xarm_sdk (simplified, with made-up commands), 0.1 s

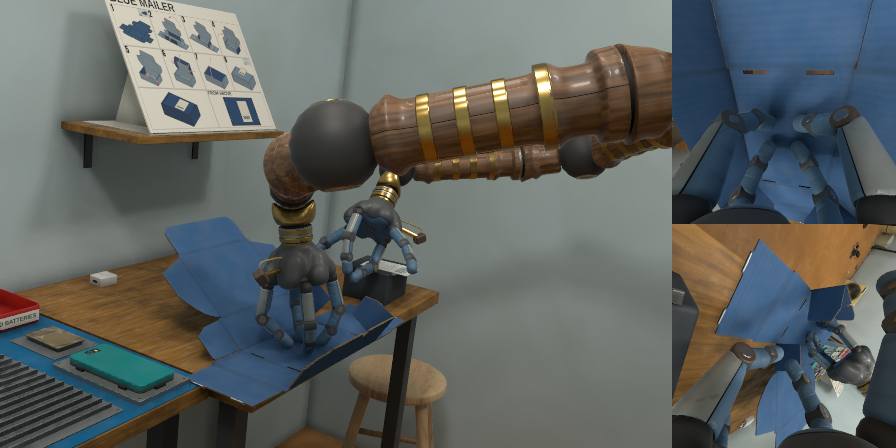R 731 -181 896, -6 71 -71, 23 70 68, 10, tips 0 -14 179, 140 0 161, 0 15 179, -139 0 161. L 692 55 823, -17 -6 -98, 72 68 -17, 40, tips 0 30 175, 29 0 179, 1 -30 179, -28 0 178. Base. Camera 78 1113 1309, 47 -86 -21, -86 -50 11
right.set_servo_cartesian([730.6, -180.7, 895.7, 136.2, -11.9, 173.0])
right.set_gripper_position(43)
right.move_thumb(0.0, -14.4, 178.6)
right.move_index(139.9, 0.1, 160.6)
right.move_middle(0.1, 15.2, 179.3)
right.move_ring(-138.6, 0.3, 161.3)
left.set_servo_cartesian([691.6, 54.7, 822.5, -170.4, -4.3, 132.6])
left.set_gripper_position(176)
left.move_thumb(0.0, 30.0, 175.1)
left.move_index(29.3, 0.1, 178.7)
left.move_middle(0.6, -29.9, 178.8)
left.move_ring(-28.4, 0.2, 177.8)
base.move(0.0, 0.0, 0.0)

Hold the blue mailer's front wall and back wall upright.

right.set_servo_cartesian([703.2, -165.9, 893.5, 131.8, -16.8, 180.6])
right.move_index(139.9, 0.2, 160.7)
right.move_ring(-140.7, 0.4, 159.7)
left.set_servo_cartesian([691.4, 58.2, 813.0, -169.7, -4.8, 132.7])
left.set_gripper_position(235)
left.move_thumb(0.0, 40.5, 183.6)
left.move_index(30.0, 0.1, 178.8)
left.move_middle(0.4, -30.8, 178.8)
left.move_ring(-33.9, 1.2, 181.3)
base.move(0.2, 0.2, 0.0)
